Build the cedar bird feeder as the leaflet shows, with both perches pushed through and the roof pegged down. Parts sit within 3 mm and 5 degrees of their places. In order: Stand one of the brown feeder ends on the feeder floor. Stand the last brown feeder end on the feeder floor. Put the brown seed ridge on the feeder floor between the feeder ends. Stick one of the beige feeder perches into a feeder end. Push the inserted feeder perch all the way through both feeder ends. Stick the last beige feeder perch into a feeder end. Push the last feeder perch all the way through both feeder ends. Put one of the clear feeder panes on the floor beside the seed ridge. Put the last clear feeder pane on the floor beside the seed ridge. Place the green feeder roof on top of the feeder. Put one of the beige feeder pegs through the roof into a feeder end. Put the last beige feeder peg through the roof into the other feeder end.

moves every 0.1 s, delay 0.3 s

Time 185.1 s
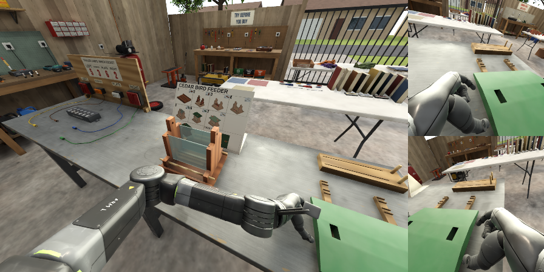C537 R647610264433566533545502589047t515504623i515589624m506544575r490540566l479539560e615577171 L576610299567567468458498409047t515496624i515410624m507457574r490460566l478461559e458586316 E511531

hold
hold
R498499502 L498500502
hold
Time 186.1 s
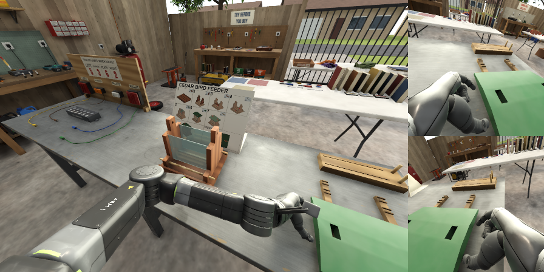C537 R646610265433566533545502589047t515504623i515589624m506544575r490540566l479539560e615577171 L575610299567567468458498409047t515496624i515410624m507457574r490460566l478461559e457586316 E511531

E395519
E370524
E358527
E361526
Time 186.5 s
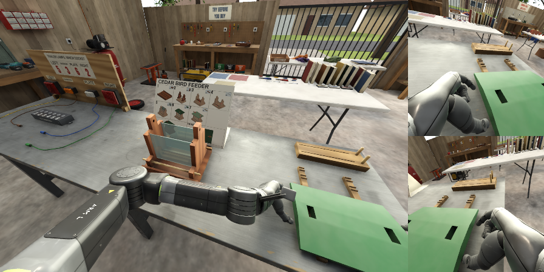C539 R639610289428566521529502596047t515504623i515589624m506544575r490540566l479539560e624577191 L563609311571567480474498403047t515496624i515410624m507457574r490460566l478461559e444585308 E501533

E378523
E408517
E445510
hold
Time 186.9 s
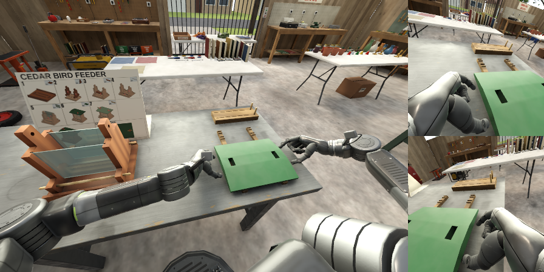C544 R586608355428566479473502596047t515504623i515589624m506544575r490540566l479539560e626575265 L510608333571567521530498405047t515496624i515410624m507457574r490460566l478461559e412583266 E469539

hold
hold
hold
hold
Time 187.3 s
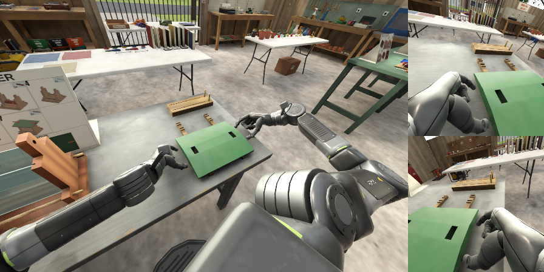C546 R554607373436566462451502587047t515504623i515589624m506544575r490540566l479539560e615575295 L486607333564567538552498415047t515496624i515410624m507457574r490460566l478461559e406583244 E455542

hold
R497504498 L501504501
R496509497 L503508502
R495511497501500499500 L504511503500500499500
R495510498 L504510503
R494506497 L504506503
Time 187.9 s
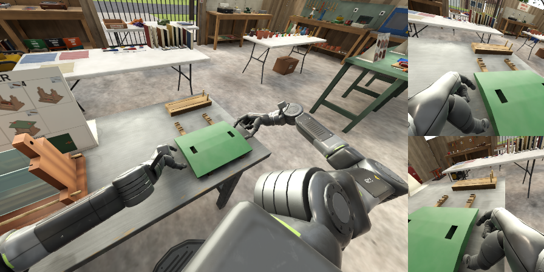C546 R552609373436566462450502587047t515504623i515589624m506544575r490540566l479539560e614575296 L485609333563567538553498415047t515496624i515410624m507457574r490460566l478461559e406583243 E454542

R493502496 L505502503
R492499494 L507500504
R491499493t499500500 L508499504t499500500e508499509
R490499493 L509499505e509498509
